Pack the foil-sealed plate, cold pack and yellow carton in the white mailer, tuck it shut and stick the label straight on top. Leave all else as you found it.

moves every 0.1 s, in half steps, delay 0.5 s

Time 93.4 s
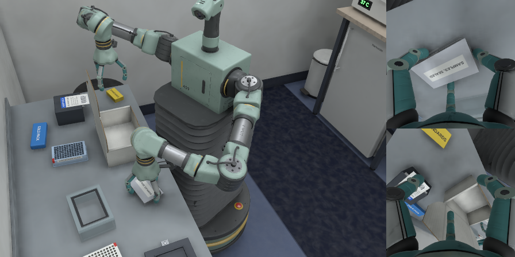C541 R426710561500600500573500431112t500436647i555532647m445532647e399672622 L475752455500600500561500421094t500555647i548473647m452473647e542705436

Lm515505499
Li485505499
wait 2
L502488502
L502476502
L502448506500502500500
L500424514498504500500
L494400534498508500500
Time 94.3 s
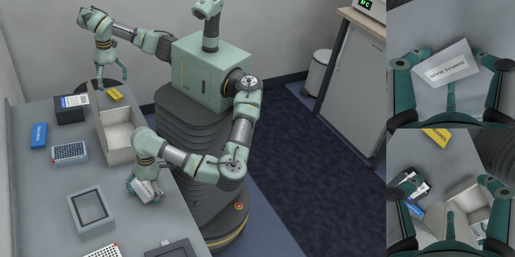C541 R426710561500600500573500431112t500436647i555532647m445532647e399672622 L475752455500600500561500421091t500555647i546476647m454476647e542705436

L485386558500512502500
L475384584500516502500
L467394606500518502500
L456414623500518500500
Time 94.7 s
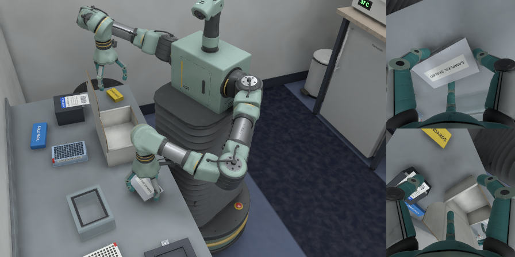C541 R426710561500600500573500431112t500436647i555532647m445532647e399672622 L475748455500600500561500421091t500555647i546476647m454476647e542703436

L448436635500518500500
L440460643500516500500
L434482643500514500500
L430502639500512500500
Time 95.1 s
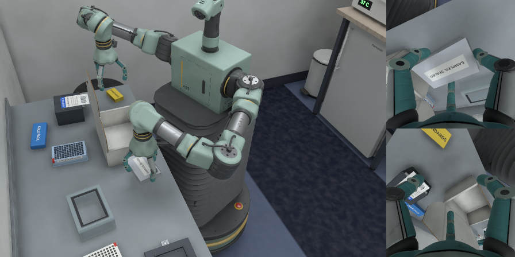C541 R426710561500600500573500431112t500436647i555532647m445532647e399672622 L472730464499600500555500417091t500555647i546476647m454476647e536692437

L428518631502510498500i484505498m516505498
L434528615502510498500
L443530595
L457524567500506502500
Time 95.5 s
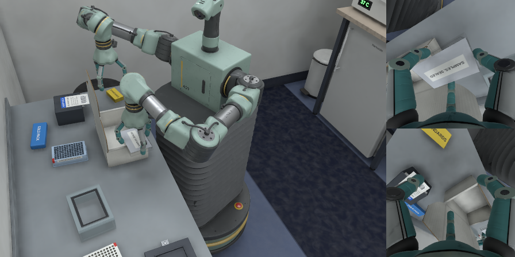C541 R425710561500600500573500431112t500436647i555532647m445532647e399672622 L461720489499600499546500411091t500555647i546475647m454476647e514683448

L473516544
L488508522500502502500
hold
hold
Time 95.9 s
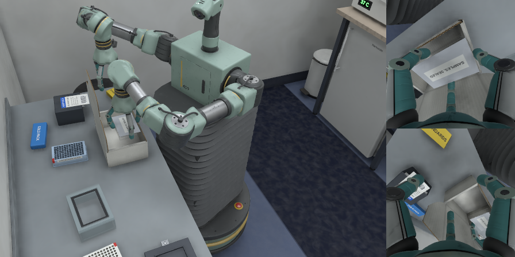C541 R425710561500600500573500431112t500436647i555532647m445532647e399672622 L451724506501600500542499409090t500555647i546475647m454476647e501684458

hold
L498506500
L494518498
L488542496
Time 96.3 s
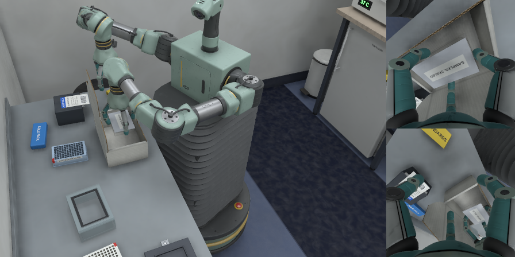C541 R425710561500600500573500431112t500436647i555532647m445532647e399672622 L446727514500600499540499408090t500555647i546475647m454476647e494686466

L486562494
L488580496
L494590498
L500586500
L504574500
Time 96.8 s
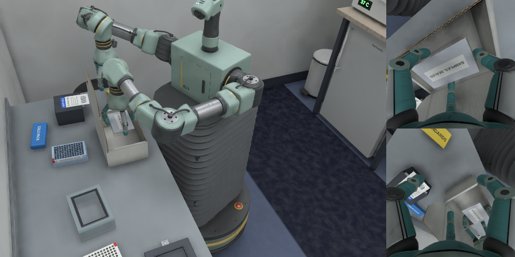C541 R425710561500600500573500431112t500436647i555532647m445532647e399672622 L445728514500600500540500408090t500555647i546475647m454476647e493687466

L504552500
L502532500t500495500i488503499m512503499
L502516500t500498500i496501500m504501500
Lt500501500i501500500m499500500
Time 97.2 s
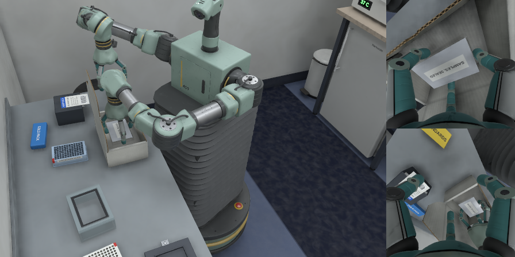C541 R425710561500600500573500431112t500436647i555532647m445532647e399672622 L443742513500600500540500408090t500555647i546475647m454476647e493698466

Lt500502500i502499500m498499500
Lt500504500i503499500m497499500
Lt500505500i503498500m497498500
Li505496500m494496500
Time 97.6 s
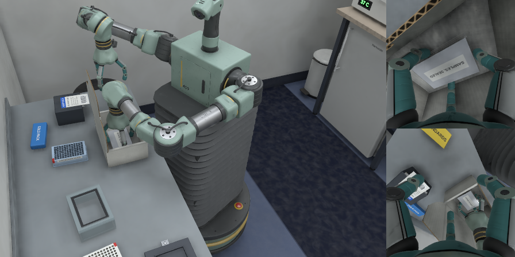C541 R425710561500600500573500431112t500436647i555532647m445532647e399672622 L443751513500600500540500408091t500555647i546475647m454475647e494703466

Li504496500m496496500
hold
Li501498500m499498500
hold
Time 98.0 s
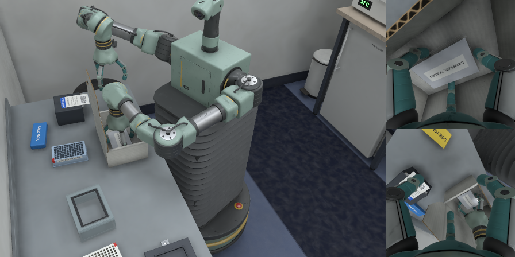C541 R425710561500600500573500431112t500436647i555532647m445532647e399672622 L443751513500600500540500408095t500557647i549474647m452474647e494703466

hold
hold
hold
R496482502498496502500t500503500i497498500m503498500 L502484500
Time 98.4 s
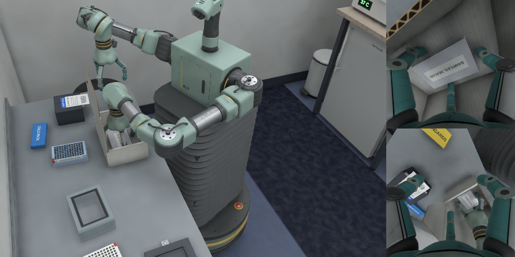C541 R425710561500600500573500431112t500436647i555532647m445532647e399672622 L443751513500600500540500408107t500561647i553469647m447470647e494703466

R484464506498488504500t500510501i488493501m512493501 L502468500
R460436507494478508500t500504500i496498500m504498500 L502440500
R436414507492466510500t500514500i483491500m517491500 L504416500
R408410497490458514500t500498499i504502499m496502499 L508396502
R384420482492452516500 L514386502t500498500i498501500m503501500
R368448466494452516500 L536388495t500495500i495503500m505502500
R359476450496452514500t500497500 L560398481t500496500i497501500m502501500
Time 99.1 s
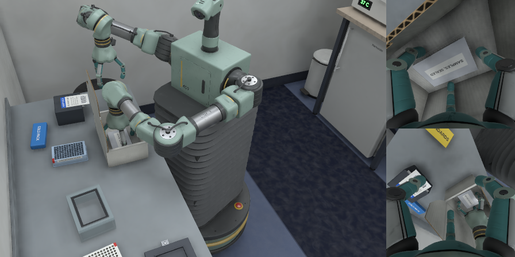C541 R423705562499600499576500435096t500443647i548528647m452528647e400670623 L442748513500600500540500408107t500561647i553469647m447470647e494700466

R357506438498454512500 L591418455t500499500i498501500m502501500
R361530428500456512500 L611436432500500500500t500496500i494504500m506504500
R369552422502460510500 L623454410t500498500i496502500m504502500e601484409
R377568418504462508500 L625464398t500497500i496502500m504502500
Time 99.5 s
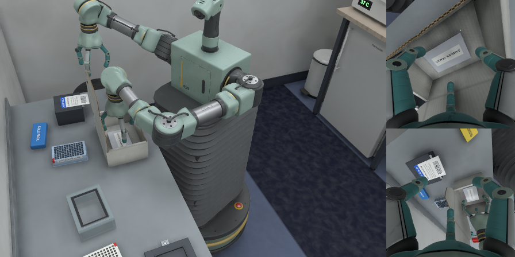C541 R405693559493599492590503456101t500441646i550529647m450529647e402664626 L444731513500600499540500408103t500559647i552470647m449470647e494688466

R389586416506464504500 L626472392498500500500t500498500i497502500m503502500
R401600417508464500500 L624478388t500494500i496503500m504502500
R417614417508464498500 L624480386t500497500i496503500m504502500
R435624417510464496500 L624482386t500494500i496502500m504502500
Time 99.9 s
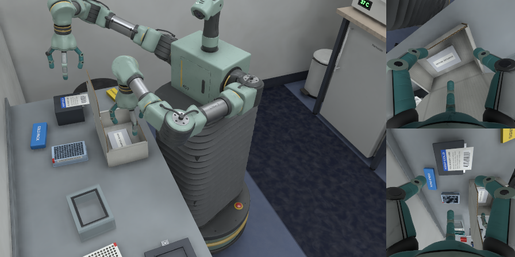C541 R382696549490599489598507479103t500440647i552530646m448530646e400664619 L460719504499600499540500408092t500555647i546473647m453473647e505681455

R459632421510466494500 L624484386i496502500m504503500
R481632430512468492500 L622486386t500496500i496502500m504503500
R501620444510472492500 L622488386t500495500i496502500m504503500
R513598458508478492500 L622488388502500498500t500495500i496502500m505502500
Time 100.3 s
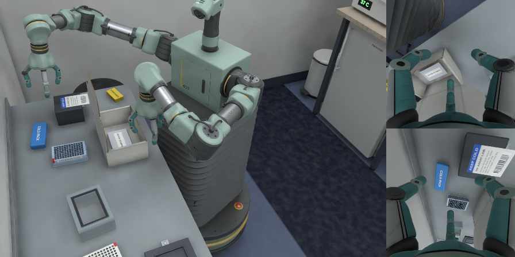C541 R365710535492599492600508499103t500440647i552530646m448530646e397668603 L480715486498600499540499408084t500551647i543476647m457475647e528679441

R516566474506486496500 L622488388t500495500i496502500m505502500
R514538486502492498500 L620488392t500494500i496503500m505502500
R510518496 L611490404t500494500i495503500m505503500
R506506500500498500500 L599492417t500494500i495503500m505503500
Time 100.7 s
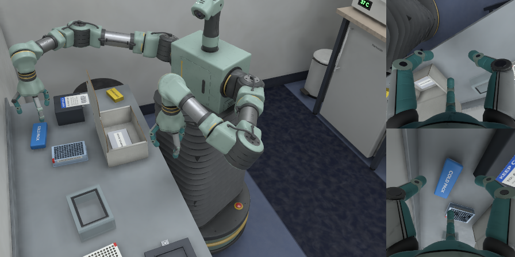C541 R360731524498600498598503518103t500440647i552530646m448530646e395677587 L499713467499600499540499408074t500546647i539478647m461478647e557677434

L575494439t500494500i495503500m505503500
L551496461500500498500t500498499i498501499m502501499
L526496480t500494498i494504498m506504498
Lt500498500i498501500m501501500
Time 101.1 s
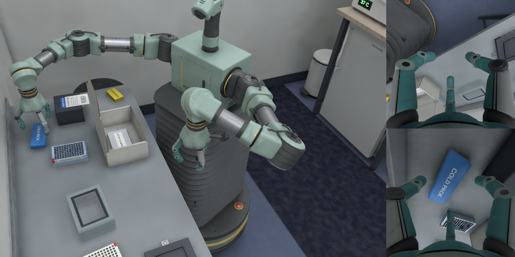C541 R362740520500600500597500525103t500440647i552530646m448530646e395681583 L519712449499600500540500408062t500539647i534481647m467480647e584677436

Lt500496499i495502499m504503499
Lt500493499i492505498m508505498
Lt500501501i501499501m499499501
Lt500503501m497498501
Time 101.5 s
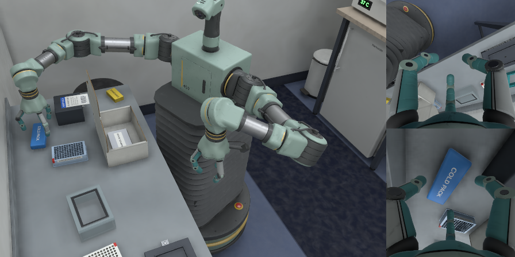C541 R362741520500600500597500525103t500440647i552530646m448530646e395682583 L529711441499600500540501408053t500534647i530483646m471483646e594677439

hold
L500498502
L498498502
R500498504
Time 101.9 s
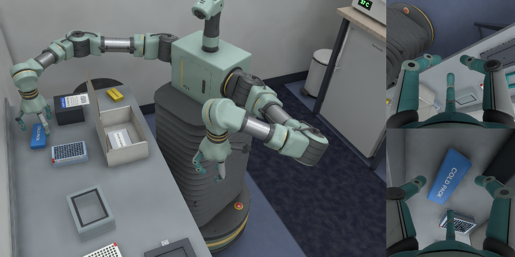C541 R362741520500600500597500525103t500440647i552530646m448530646e395682583 L529711441500600500540500408038t500528646i523487645m477487645e595677439

hold
hold
R502498502
hold
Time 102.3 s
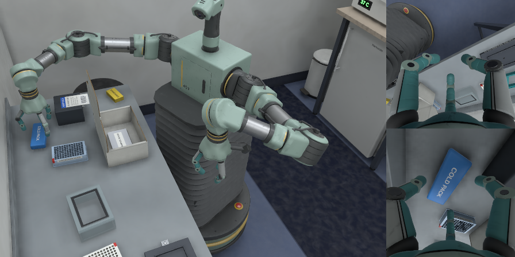C541 R362741520500600500597500525103t500440647i552530646m448530646e395682583 L529711441500600500540500408049t500532647i528484647m472484646e595677439

hold
R504510502
R504524500
R504544500
R504556500
R504552502
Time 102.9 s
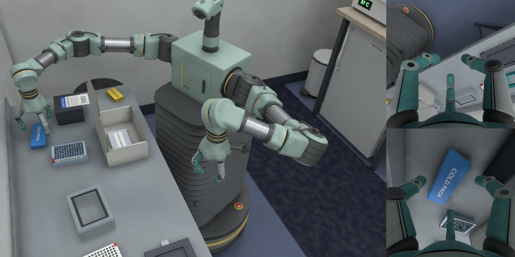C541 R362741520500600500597500525103t500440647i552530646m448530646e395682583 L529711441500600500540500408049t500532647i528484647m472484646e595677439

R502538502
R502520502
hold
R502500502
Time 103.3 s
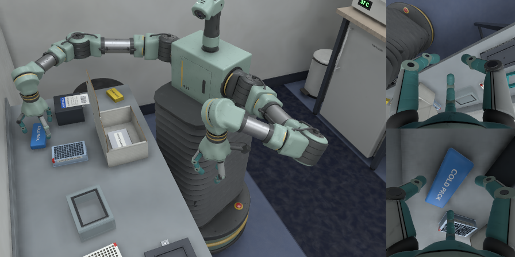C541 R362745520500600500597500525103t500440647i552530646m448530646e395684583 L529711441500600500540500408049t500532647i528484647m472484646e595677439

Rt500507500i496498500m504498500
Rt500515500i489494500m511494500
Rt500513500i489494500m511494500
Rt500507500i489494500m511494500
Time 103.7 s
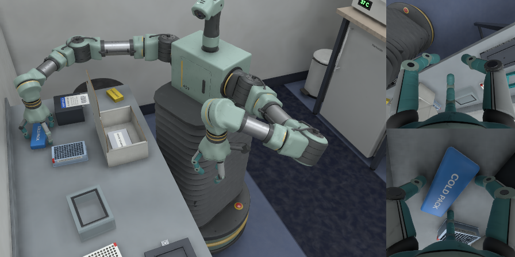C541 R362752520500600500597500525103t500440647i552530646m448530646e395688583 L529711441500600500540500408049t500532647i528484647m472484646e595677439

Rt500492500i499500500m501500500
Rt500496500i495497500m505497500
Rt500511498i482489496m518489496
Rt500521496i475485493m525485493
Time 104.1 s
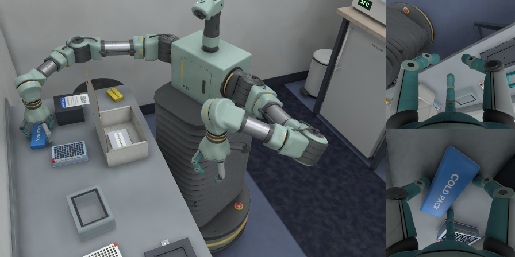C541 R362752520500600500597500525084t500452647i544525646m456525646e395688583 L529711441500600500540500408049t500532647i528484647m472484646e595677439

Rt500518497i479488494
Rt500522496i485488495m515488495
Rt500523496i491488497m510487497
Rt500520496i493487497m508487497
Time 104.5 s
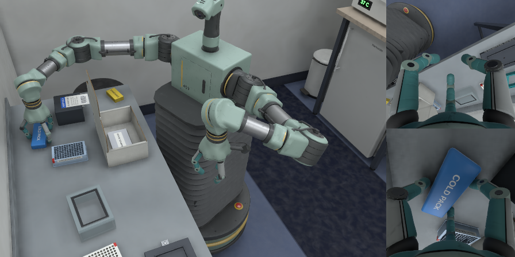C541 R362752520500600500597500525079t500448647i539523646m461523646e395688583 L529711441500600500540500408049t500532647i528484647m472484646e595677439

Rt500518497i495487497m506486497
Rt500516498i497487498m503487498
Rt500515498i500489499m501488499
Rt500514498i501490499m499489499
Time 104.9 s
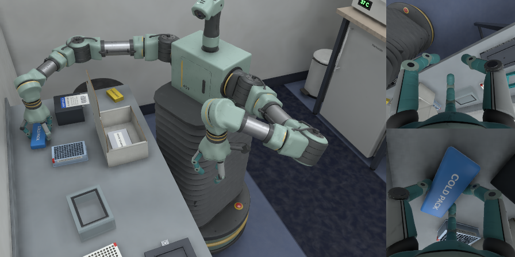C541 R362752520500600500597500525057t500453646i525519644m475519644e395688583 L529711441500600500540500408049t500532647i528484647m472484646e595677439

Ri502490499
R500492502m498489499
R502482502t500516498i501489499m499489499
R500462506500496500500t500517497i500489498m500488498
R498434514500488500500t500518497i500488498m501487497
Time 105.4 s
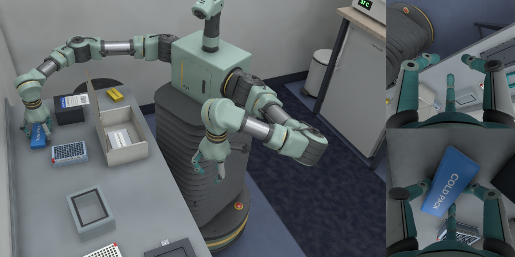C541 R362752520500600500597500525059t500451647i526518645m474518645e395688583 L529711441500600500540500408049t500532647i528484647m472484646e595677439

R490410534500472500500t500519497
R481394562500452500500i500488498
R473396586500436500500t500520496i499487497m501487497
R469410600500430500500m502486497
R471430592500436500500t500521496
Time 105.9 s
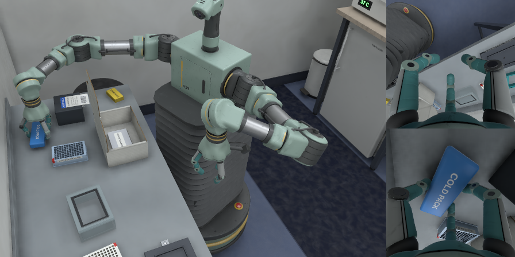C541 R362748521500600500596500527059t500451647i526517645m474517645e395685584 L529711441500600500540500408049t500532647i528484647m472484646e595677439

R477452570500450500500t500522496i498487497m502486497
R487470544500468500500t500523496i498486497m503485497
hold
R500492508500494500500
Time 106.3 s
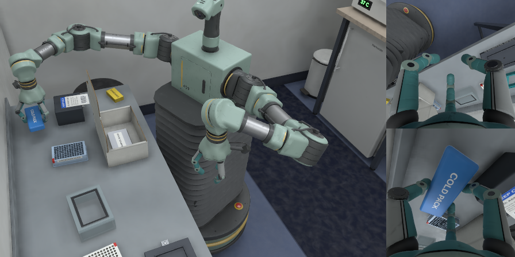C541 R358732532500600500584500554058t500450647i526516645m474517645e395676592 L529711441500600500540500408049t500532647i528484647m472484646e595677439

hold
hold
hold
R502492502 L502494502
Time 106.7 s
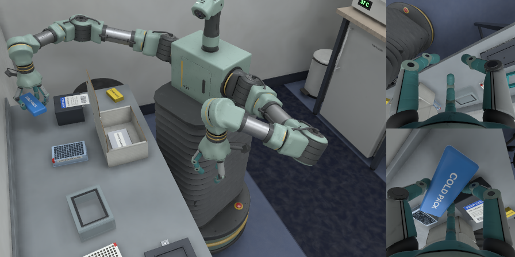C541 R355726541500600500570500571058t500450647i526516645m474516645e395672598 L529711441500600500540500408049t500532647i528484647m472484646e595677439

R502482502e500486492 L502484502e494490498
R502466502e500470492 L502468502e494474498
R502448500e500454490 L502448502e494456498
R502434500e500442490 L502434502e494442498
R502428502e500438490 L502430502e494438498
R502430502e500438490 L502432502e494438498
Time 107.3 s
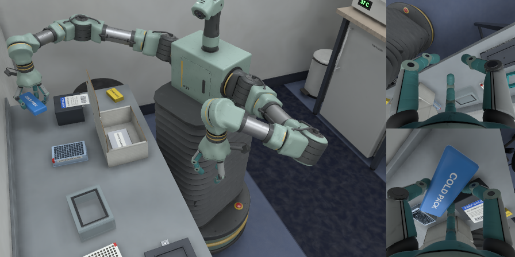C541 R354726541500600500569500572058t500450647i526516645m474516645e396672599 L529711441500600500540500408049t500532647i528484647m472484646e595677439

R502438502e500442492 L502440502e496442498
R504440502e500444492 L502442502e496444498
R504444502e500448492 L502446502e496448498
R504446502e500452492 L502448502e496450498
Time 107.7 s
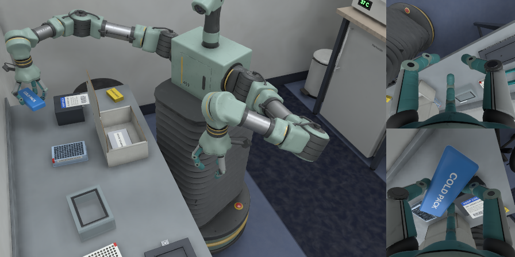C541 R354718541500600500569500572058t500450647i526516645m474516645e396663599 L529703441500600500540500408049t500532647i528484647m472484646e595668439

R502448502e500454492 L502450502e496452498
R502450502e498454492 L502452502e496454498
R502460502e498458492 L502462502e498458498
R502474502e498472494 L502476502e498472498
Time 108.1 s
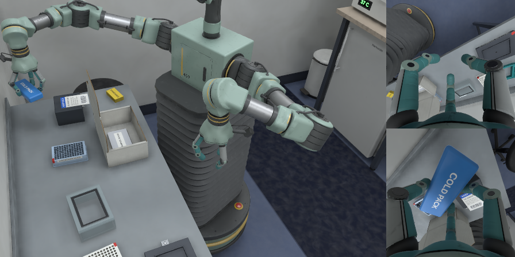C541 R354709541500600500569500572058t500450647i526516645m474516645e396655599 L529694441500600500540500408049t500532647i528484647m472484646e594661439

Rt500522496i499487498m502486497
hold
L502496500
hold
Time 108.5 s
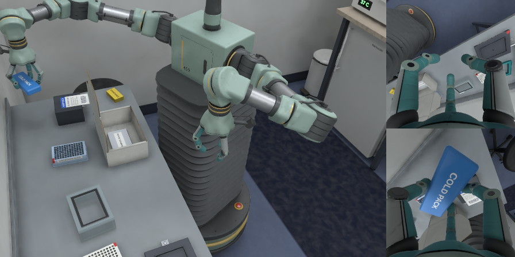C541 R354700541500600500569500572058t500450647i526516645m474516645e396646599 L529685441500600500540500408049t500532647i528484647m472484646e594651439

hold
hold
B498502496
B492509485
